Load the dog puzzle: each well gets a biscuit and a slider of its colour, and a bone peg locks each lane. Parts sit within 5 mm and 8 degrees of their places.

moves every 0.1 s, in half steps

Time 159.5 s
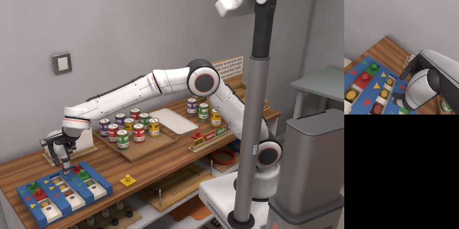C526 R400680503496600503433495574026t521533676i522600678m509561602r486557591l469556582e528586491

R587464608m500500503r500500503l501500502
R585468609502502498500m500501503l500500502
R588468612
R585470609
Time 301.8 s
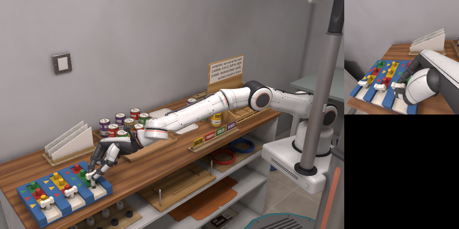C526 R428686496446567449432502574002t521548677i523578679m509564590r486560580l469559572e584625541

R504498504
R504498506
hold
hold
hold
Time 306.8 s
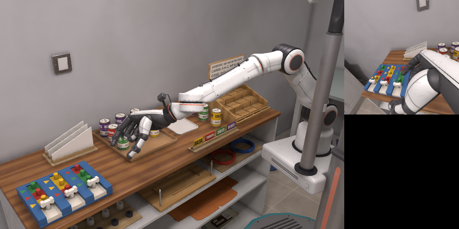C526 R458656493445567451435502576057t522513677i521620678m509562605r486557594l469555585e609589544

hold
hold
hold
hold
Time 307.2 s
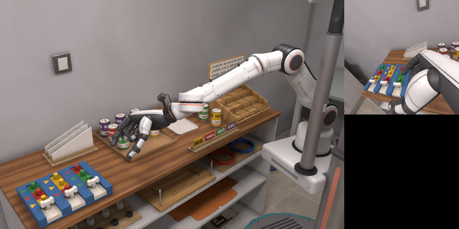C526 R458656493445567451435502576057t522513677i521620678m509562605r486557594l469555585e609589544

done
